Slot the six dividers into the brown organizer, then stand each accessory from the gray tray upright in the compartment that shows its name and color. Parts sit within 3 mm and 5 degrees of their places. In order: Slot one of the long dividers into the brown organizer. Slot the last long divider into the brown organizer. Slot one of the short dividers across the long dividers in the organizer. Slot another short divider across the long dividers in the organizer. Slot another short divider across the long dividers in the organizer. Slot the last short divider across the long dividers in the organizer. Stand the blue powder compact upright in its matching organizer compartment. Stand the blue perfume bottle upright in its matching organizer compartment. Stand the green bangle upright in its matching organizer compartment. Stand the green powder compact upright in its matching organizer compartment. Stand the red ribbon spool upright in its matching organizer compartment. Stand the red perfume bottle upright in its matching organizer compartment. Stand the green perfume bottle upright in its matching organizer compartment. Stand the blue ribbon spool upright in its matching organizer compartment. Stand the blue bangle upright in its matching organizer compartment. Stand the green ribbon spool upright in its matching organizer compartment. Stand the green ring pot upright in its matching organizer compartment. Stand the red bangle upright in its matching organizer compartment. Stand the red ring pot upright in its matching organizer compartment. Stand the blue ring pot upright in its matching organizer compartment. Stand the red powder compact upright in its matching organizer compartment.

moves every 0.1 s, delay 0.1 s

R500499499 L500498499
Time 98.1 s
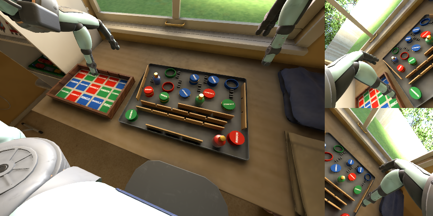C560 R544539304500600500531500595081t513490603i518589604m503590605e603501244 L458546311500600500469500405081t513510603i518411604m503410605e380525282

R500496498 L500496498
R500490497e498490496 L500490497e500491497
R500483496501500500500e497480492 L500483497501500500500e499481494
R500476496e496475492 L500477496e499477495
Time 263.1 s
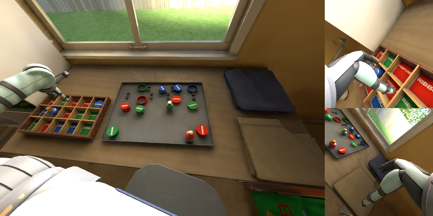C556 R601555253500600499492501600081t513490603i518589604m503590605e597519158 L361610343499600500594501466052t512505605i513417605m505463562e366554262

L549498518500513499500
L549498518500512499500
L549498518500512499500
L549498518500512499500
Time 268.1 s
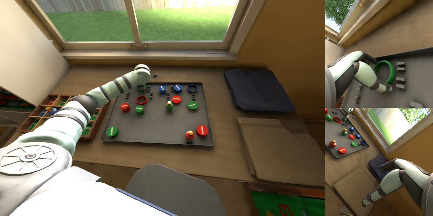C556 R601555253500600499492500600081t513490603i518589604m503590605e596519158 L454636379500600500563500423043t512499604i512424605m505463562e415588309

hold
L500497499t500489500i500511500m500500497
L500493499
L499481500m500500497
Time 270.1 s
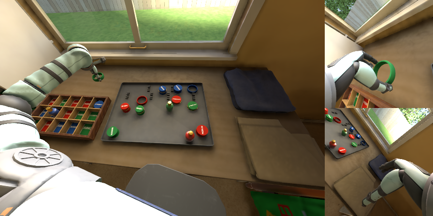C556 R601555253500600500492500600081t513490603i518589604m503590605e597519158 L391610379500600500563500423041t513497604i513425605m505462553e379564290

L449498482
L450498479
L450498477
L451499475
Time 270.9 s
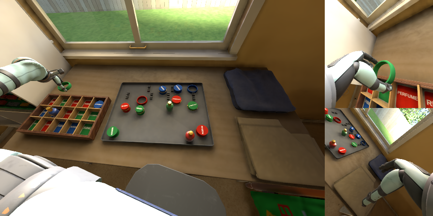C556 R601555253500600499492501600081t513490603i518589604m503590605e597519158 L345610359500600500563500422041t513497604i513425605m505462553e368548267

L472521478
L485525487
L496525495
L501515499
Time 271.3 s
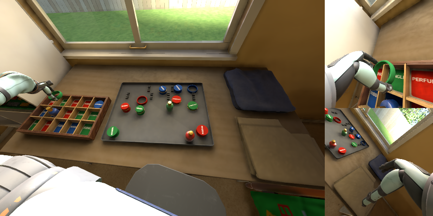C556 R601555253500600500492500600081t513490603i518589604m503590605e597519159 L335619352500600500563500422041t513497604i513425605m505462553e367554264

hold
hold
hold
hold
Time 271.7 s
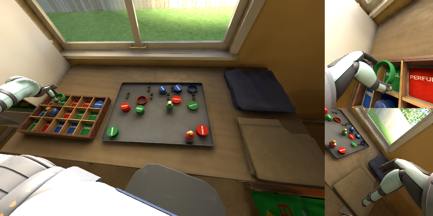C556 R601555253500600499492501600081t513490603i518589604m503590605e597519158 L335623352500600500563500423041t513497604i513425605m505462553e367557265

hold
L501498499
hold
hold
L501502498
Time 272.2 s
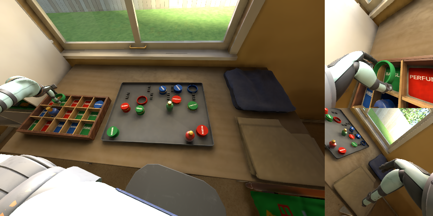C556 R601555253500600499492501600081t513490603i518589604m503590605e597519158 L335623352500600500563500423041t513497604i513425605m505462553e367557265

L501507497
L501511498
L500513499
L500513499
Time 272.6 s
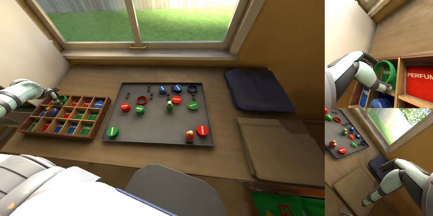C556 R601555253500600499492501600081t513490603i518589604m503590605e597519158 L335628351500600500563500423041t513497604i513425605m505462553e367561265

L500512498
L500509499
L501506499
L501503499
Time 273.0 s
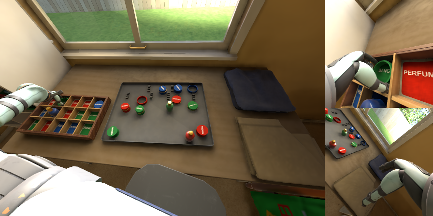C556 R601555253500600499492501600081t513490603i518589604m503590605e597519158 L335633351500600500563500423041t513497604i513425605m505462553e368565265

L500500499t501492500i500508500
Lt500497500i500503500
L500498498t500501500i500499500
Li500499500
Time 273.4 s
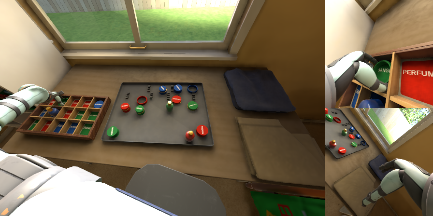C556 R601555253500600499492501600081t513490603i518589604m503590605e597519158 L335634351500600500563500423042t513498604i513424605m505462553e368565265

Lt499502500i500499500
Lt499503500i500498500
Lt499505500i500496500
Lt499505500
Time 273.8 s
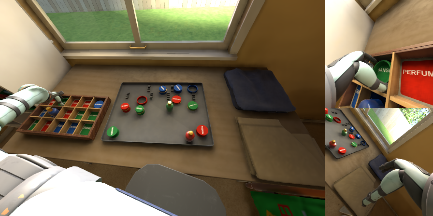C556 R601555253500600499492501600081t513490603i518589604m503590605e597519158 L335634351500600500563500423046t513500605i513421605m505462553e368565265

Lt499505499i500499500
Lt499505499
hold
Lt499505499
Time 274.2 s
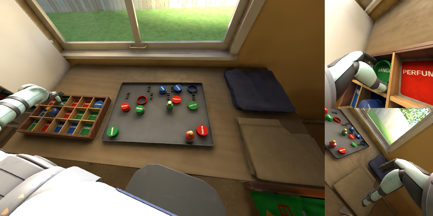C556 R601555253500600499492501600081t513490603i518589604m503590605e597519158 L335634351500600500563500423048t513502605i513420605m505462553e368565265

hold
hold
Lt498505499
L501490499
L501477499
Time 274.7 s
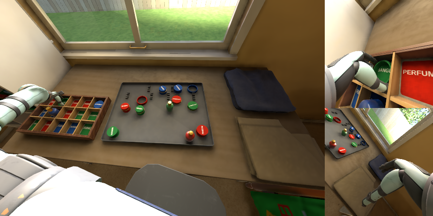C556 R601555253500600499492501600081t513490603i518589604m503590605e597519158 L335634351500600500563500423049t514502605i513420605m505462553e368564265

L500463498
L500453498t497504499
L511455502500502500500t499500500i500501500m500501509
L529468511500504500500t500493501i500506501m500501508
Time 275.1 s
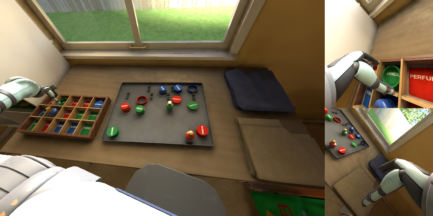C556 R601555253500600499492500600081t513490603i518589604m503590605e597519158 L335618351500600500563500422052t512506604i513420605m505462553e367551264

L542481517499506500500t501488502i500510501m500500504
L548489518500508500500t501500500i500499500m500500503
L550493517500509499500t500502499i500494499
L551495516500509499500t500503499i500493499
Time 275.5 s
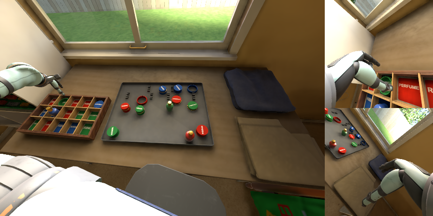C556 R601556253500600499492501600081t513490603i518589604m503590605e597519158 L354611358499600500555500417043t513500605i513425606m505463561e368545268

L551497513500510499500
L552498512500511499500
L552498511500510500500
L552498510500510500500
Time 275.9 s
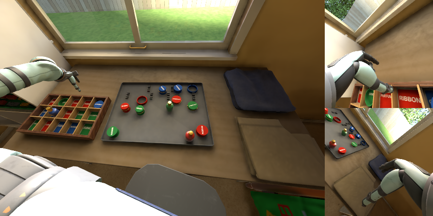C556 R601555253500600499492501600081t513490603i518589604m503590605e597519158 L376610365499600500542500409047t513501605i513420605m505464562e371546275

L553498508500511499500
L554498507501512499500
L553498505501512499500
L553499504500512499500
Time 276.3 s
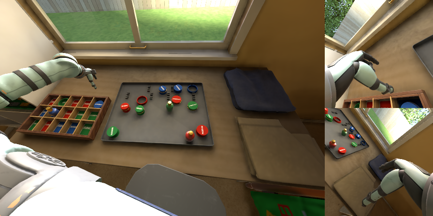C556 R601555253500600499492501600081t513490603i518589604m503590605e597519158 L400610369499600500526500403047t513501605i513420605m505464562e373555281

L554499502500512499500
L554498501500512500500
L553498500500512500500
L553499498500512499500
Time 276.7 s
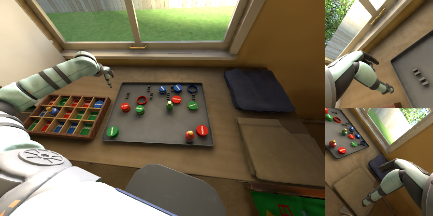C556 R601555253500600499492501600081t513490603i518589604m503590605e597519158 L420610370499600500511500401047t513501605i513420605m505464562e378563288

L553499496500512499500
L553498495500512499500
L552498494500512499500
L552498492500512500500
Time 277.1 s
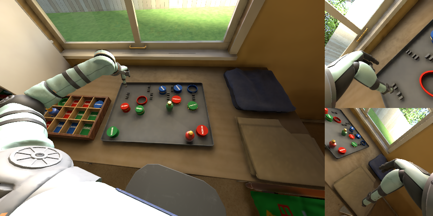C556 R601555253500600499492501600081t513490603i518589604m503590605e597519158 L447610369500600500490500400047t513501605i513420605m505464562e389572299

L552499491500512500500
L552499489500512499500
L552498488500511499500
L551498487500511499500
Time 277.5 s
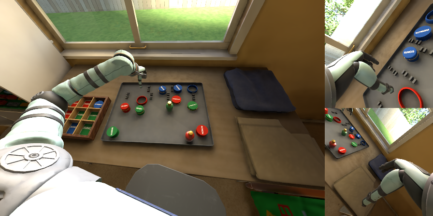C556 R601555253500600499492501600081t513490603i518589604m503590605e596519158 L470610365500600500472500404047t513501605i513420605m505464562e401578307

L551498485500511500500
L550498484500511500500
L550499483500511499500
L549499481500510499500
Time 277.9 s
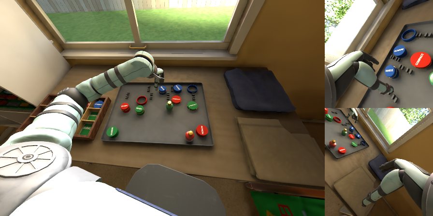C556 R601555253500600499492501600081t513490603i518589604m503590605e596519158 L492610359499600500457499410047t513501605i513420605m505464562e416581313

L549499479500510499500
L548501478500510499500
L547504477500509499500
L546508477500508500500
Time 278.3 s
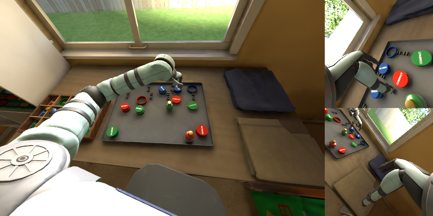C556 R601556253500600499492501600081t513490603i518589604m503590605e596519158 L514611350500600500444500417047t513501605i513420605m505464562e432584316

L541515478500507500500
L533523480500506499500
L522527485500504499500
L510527492500502499500
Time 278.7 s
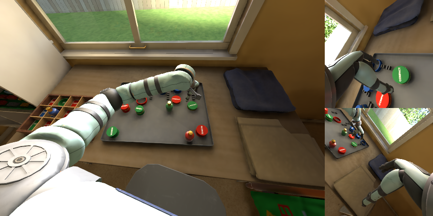C556 R601556253500600499492500600081t513490603i518589604m503590605e596519158 L531620342499600500436499423047t513501605i513420605m505464562e444589314

L502520497
L499509499
hold
hold
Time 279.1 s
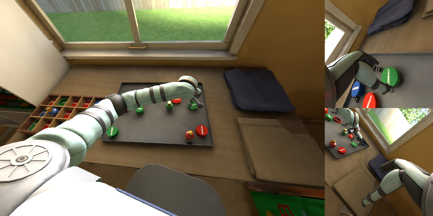C556 R601555253500600499492500600081t513490603i518589604m503590605e596519158 L533627341500600500435500424047t513501605i513420605m505464562e444592312

hold
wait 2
L498498500
hold
L498499500
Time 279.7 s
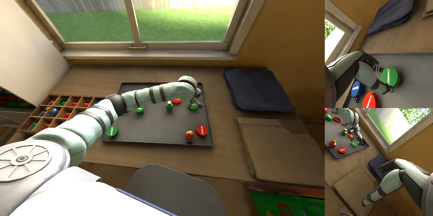C556 R601556253500600500492500600081t513490603i518589604m503590605e596519158 L533627341500600500435500424047t513501605i513420605m505464562e444592312

hold
hold
L499505500
L499512500
L499514499
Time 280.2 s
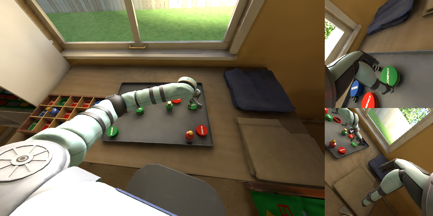C556 R601556253500600500492500600081t513490603i518589604m503590605e596519158 L533630341500600500435500424047t513501605i513420605m505464562e444593311

L499513499
L499511499
L499508500501500500500
L499504500
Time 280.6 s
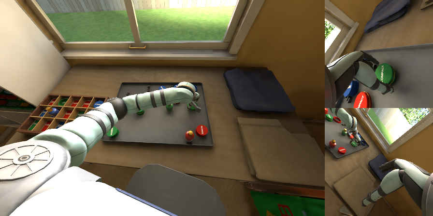C556 R601556253500600500492500600081t513490603i518589604m503590605e596519158 L533636341500600500435500424047t513501605i513420605m505464562e444595310

L499501499
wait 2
Lt500497500i500503500
Lt500495500i500506500
hold
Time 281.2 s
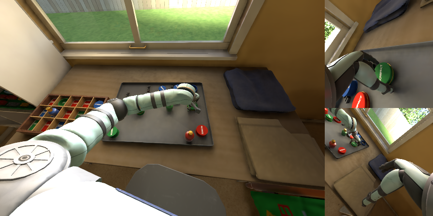C556 R601556253500600500492500600081t513490603i518589604m503590605e596519158 L533636341500600500435500424046t513501605i513421605m505464562e444596310

Lt500496500i500506500
Lt500496500i500506500
Lt500496500i500506500
Lt500498500i500503500
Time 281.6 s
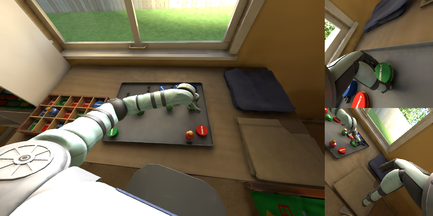C556 R601556253500600500492500600081t513490603i518589604m503590605e596519158 L533636341500600500435500424038t513496604i513428605m505464562e444596310

Lt500494500i500507500m500500499
Lt501488500i501512500m500500497
Lt501487500
Lt501486500i501513499m500500497
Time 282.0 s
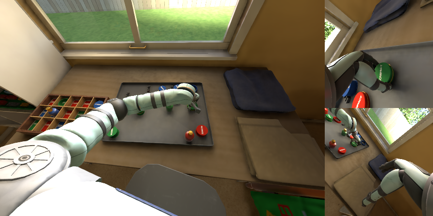C556 R601556253500600500492500600081t513490603i518589604m503590605e596519158 L533636341500600500435500424036t513495604i513429605m505463560e444596310

L498497500m500500497
L498493500
L499482500m500500497
L499470500
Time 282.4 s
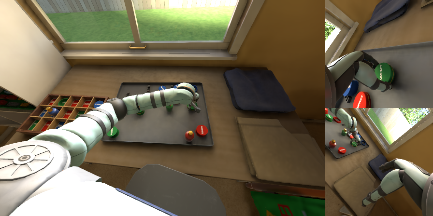C556 R601556253500600499492500600081t513490603i518589604m503590605e596519158 L532634341500600500435500424036t513495605i513430605m505463557e444594311

L494459501
L486455503m500500498
L471463507500501500500
L457475511
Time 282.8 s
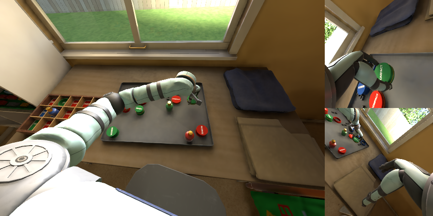C556 R601556253500600500492500600081t513490603i518589604m503590605e596519158 L528618342500600501435501424036t513495605i513430605m505463554e438588315

L448485512499502500500m500499499
L445491512
L445495510500502500500
L445498507500502500500
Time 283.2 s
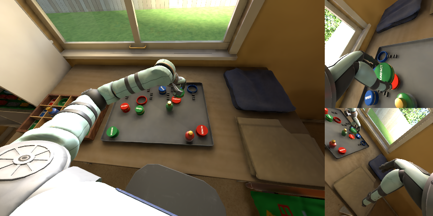C556 R601555253500600500492500600081t513490603i518589604m503590605e596519158 L510612347500600500433500425036t513495605i513430605m505463553e423585314

L445499505500502501500
L445499503500502501500
L445499502499502500500
L445498500499502500500
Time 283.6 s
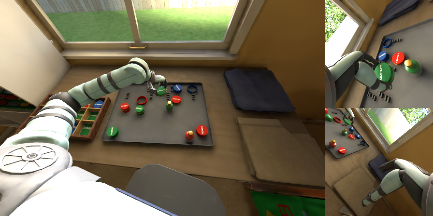C556 R601555253500600500492500600081t513490603i518589604m503590605e596519158 L483612349500600500431501428036t513495605i513430605m505462553e396578303

L445498498500502500500
L446499496500502501500
L446499494500502501500e467475468
L446499492500502500500e470472466
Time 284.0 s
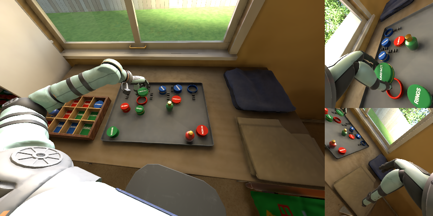C556 R601555253500600500492500600081t513490603i518589604m503590605e597519158 L462612349500600500429500430036t513495605i513430605m505462553e383571293

L446499490499502500500e474466466
L446499489499502501500e478465465
L447499487500502501500t499487499m500500499e483471466
Re501501501 L448500485500502500500e485487463
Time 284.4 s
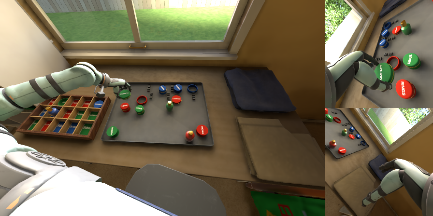C556 R601556253500600500492500600081t513490603i518589604m503590605e597519158 L436612345501600500426500433036t513495605i513430605m505462553e370554273

L449501482500502500500e486508461
L448501481499502501500e488519458
L448502479e492518461
L449506477500501501500
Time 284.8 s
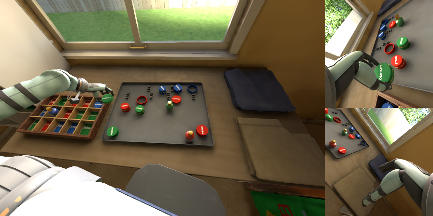C556 R601555253500600499492500600081t513490603i518589604m503590605e597519158 L413612337501600500424501435036t512495605i513430605m505462552e365559255

L453510477500501501500
L460514478499501501500
L472519484499501500500
L483521490t501487499
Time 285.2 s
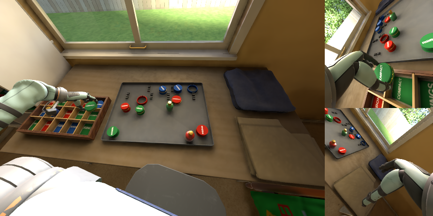C556 R601555253500600500492500600081t513490603i518589604m503590605e597519159 L395617328500600501423501436036t512495605i513430605m505462552e365566244

L493513494
L498504497
hold
L501498499500500501500
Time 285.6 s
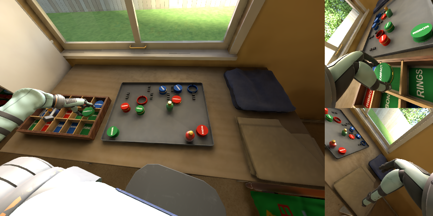C556 R601555253500600499492501600081t513490603i518589604m503590605e597519158 L391623326501600500423501437036t512495604i513430605m505462552e365569242

hold
hold
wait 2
Lt502487500
hold
